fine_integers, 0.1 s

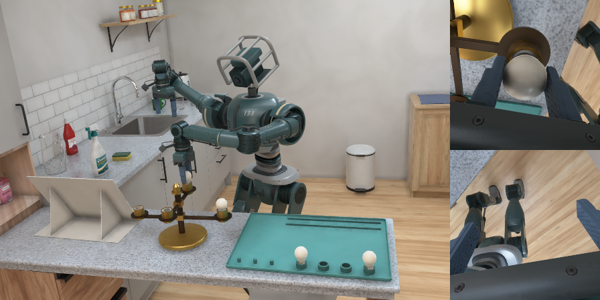R 330 -262 437, 0 0 -100, 0 -100 0, 110. L 449 -12 219, -1 0 -100, -88 -48 1, 43. Base. Camera 1530 1430 920, -64 -70 -32, -72 69 -9
32994,-26197,43723,-31409,0,1,11000,44901,-1223,21893,26954,-15992,-54,4336,0,0,0

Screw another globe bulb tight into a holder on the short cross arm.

33022,-26147,43713,-31414,1,2,11000,44893,-1118,21893,22243,-21997,1,3948,7,-1,-1
